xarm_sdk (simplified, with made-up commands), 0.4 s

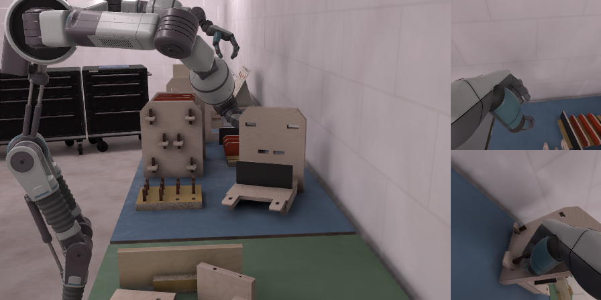R 696 -377 97, -19 -48 -86, 76 -63 19, 0, tips 21 45 152, 24 72 156, 9 56 79. L 812 356 416, -1 -47 -88, -100 2 -1, 42, tips 21 -27 153, 34 -89 154, 9 -89 154. Base. Camera 170 -1879 565, 26 93 -26, 96 -27 -1
right.set_servo_cartesian([696.0, -376.5, 97.3, 167.8, 28.7, 44.4])
right.set_gripper_position(0)
right.move_thumb(21.4, 45.1, 152.3)
right.move_index(24.3, 71.6, 155.9)
right.move_middle(8.5, 55.8, 79.1)
left.set_servo_cartesian([811.7, 356.0, 415.7, -179.6, -28.1, -91.5])
left.set_gripper_position(299)
left.move_thumb(20.9, -26.6, 153.3)
left.move_index(33.8, -89.0, 154.4)
left.move_middle(9.5, -88.8, 154.1)
base.move(0.0, 0.0, 0.0)

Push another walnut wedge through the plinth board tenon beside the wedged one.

right.set_servo_cartesian([695.8, -376.7, 97.3, 167.8, 28.7, 44.4])
right.set_gripper_position(26)
right.move_thumb(21.4, 41.5, 152.4)
right.move_index(23.3, 75.4, 154.9)
right.move_middle(8.5, 55.0, 79.6)
left.set_servo_cartesian([811.6, 355.9, 415.6, -179.6, -28.1, -91.5])
left.set_gripper_position(301)
left.move_thumb(21.1, -26.6, 153.3)
left.move_middle(9.7, -88.6, 154.8)
